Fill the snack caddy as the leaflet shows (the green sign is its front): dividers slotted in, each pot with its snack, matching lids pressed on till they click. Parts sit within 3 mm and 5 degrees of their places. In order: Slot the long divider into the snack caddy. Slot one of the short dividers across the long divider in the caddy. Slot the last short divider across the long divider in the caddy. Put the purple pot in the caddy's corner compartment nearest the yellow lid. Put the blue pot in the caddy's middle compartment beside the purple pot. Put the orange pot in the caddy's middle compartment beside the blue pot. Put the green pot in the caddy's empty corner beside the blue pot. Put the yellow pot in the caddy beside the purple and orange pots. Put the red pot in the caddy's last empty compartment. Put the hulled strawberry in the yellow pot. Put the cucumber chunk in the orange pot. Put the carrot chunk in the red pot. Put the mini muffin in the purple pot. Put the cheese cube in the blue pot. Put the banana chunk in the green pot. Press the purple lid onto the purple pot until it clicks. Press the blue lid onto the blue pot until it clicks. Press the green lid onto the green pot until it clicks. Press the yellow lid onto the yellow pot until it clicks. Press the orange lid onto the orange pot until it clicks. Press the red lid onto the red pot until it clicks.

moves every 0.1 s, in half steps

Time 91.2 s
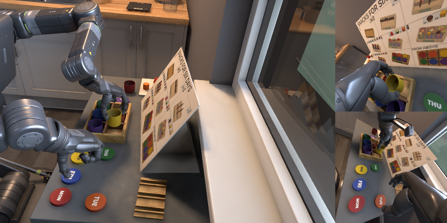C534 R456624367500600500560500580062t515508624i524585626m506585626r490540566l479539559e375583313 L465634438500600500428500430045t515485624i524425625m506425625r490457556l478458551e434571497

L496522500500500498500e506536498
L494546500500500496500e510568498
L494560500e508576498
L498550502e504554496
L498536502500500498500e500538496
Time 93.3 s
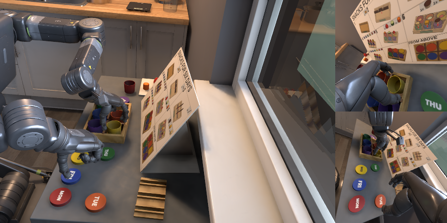C534 R456624367500600500560500580062t515508624i524585626m506585626r490540566l479539559e375583313 L465642438502600500428502430065t515493625i524414626m506414626r490458560l478460554e436585498

L489474570r500500504l500500503e497440560
L486484593r500500502l500500502e493436580
L483490607500500502500t500499500r500500502e488456596
L485496611e484474601
L489498614r500501501l501500501e476464597
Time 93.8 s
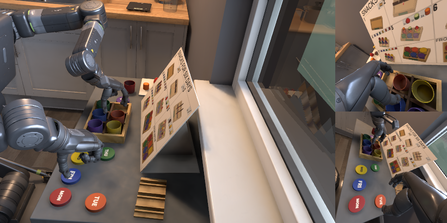C534 R456624367500600500560500580062t515508624i524585626m506585626r490540566l479539559e374582313 L462639457502600500428501430065t515494624i524413626m506413625r490459564l478461558e434573518

L493500612r500501501e470466595
L497498612e464476599
L501498612500500502500r500500501
L505498614r500500501
L511498613
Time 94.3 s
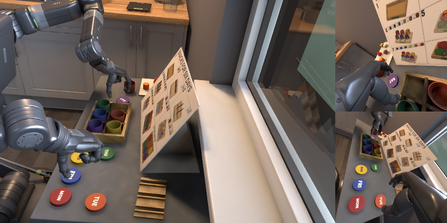C534 R456624367500600500560500580062t515508624i524585626m506585626r490540566l479539559e374583313 L462639487501600500428501430065t515493624i524413626m506413625r490460566l479461559e425569543

L515498611e444498586
L519498609e443508580
L522500603502500502500e445516572
L520502595e449522562
L517504579e460512542
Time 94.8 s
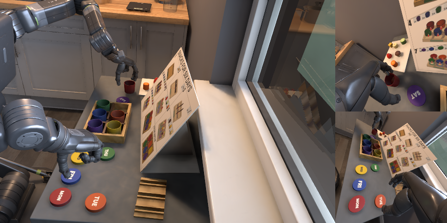C534 R456624367500600500560499580062t515508624i524585626m506585626r490540566l479539559e374582313 L467639512500600500428500430065t515493624i524413626m506413625r490460566l479461559e411572562

L511510561
L508508538
L501506518
hold
hold
hold
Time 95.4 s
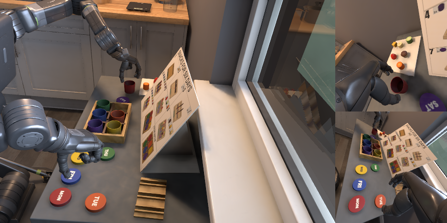C534 R456624367500600500560500580062t515508624i524585626m506585626r490540566l479539559e374582313 L469641521500600500428500430065t515493624i524413626m506413625r490460566l479461559e407573566

hold
hold
L498498500
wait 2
L498520500498500500500t500495500i500504500m500505500
L498540500
L498542500i500504500m500505500
L500524502t500496500i500504500m500505500
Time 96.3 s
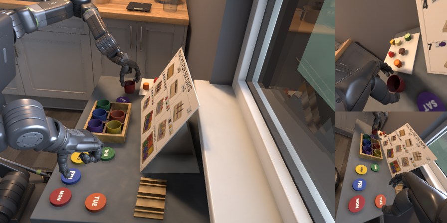C534 R456624367500600500560500580062t515508624i524585626m506585626r490540566l479539559e374582313 L469647520500600500428500430056t515489624i524417626m506418626r490460566l479461559e408576566

L500508500t500496500i500505500m500505500
L498502500t500496500i500505500m500505500
Lt500496500i500505500m500505500
Lt500501500i500506500m500501500
Li500506500
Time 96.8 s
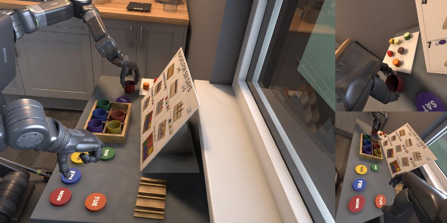C534 R456624367500600500560500580062t515508624i524585626m506585626r490540566l479539559e374582313 L469649520500600500428500430047t515486625i524424626m506424626r490460566l479461559e408577566

Lt500498500i499501500m500502500
Lt501491499i499501499m500504499r500500499l500500499
Lt501488499i499502499m500505499r500500497l500500497
Li500504499l501500497
Li500505500m500505499r500500497
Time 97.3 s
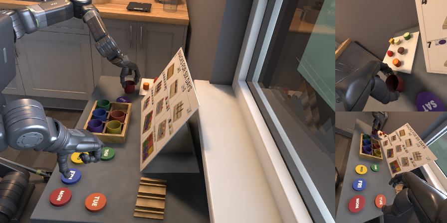C534 R456624367500600500560500580062t515508624i524585626m506585626r490540566l479539559e374582313 L469649520500600500428500430045t515485624i524425625m506425626r490460564l479461557e408577566

Lr500500497l501499498
L498492502l500500498
L498478502r500500497l500500498
L498466490l500500498
L495460468r500499497l500499498e517476479
